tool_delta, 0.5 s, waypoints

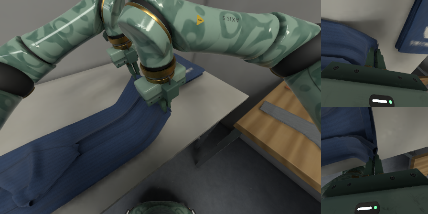R 16 249 212, 14 99 9, 81 -17 57, 4. L -98 250 379, 15 98 10, 81 -18 56, 6. Base. Head 0 50. Camera 1194, 0 77 64, 100 0 0

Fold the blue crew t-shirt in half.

R499457440485500500496 L500457439485500500494 B500500500
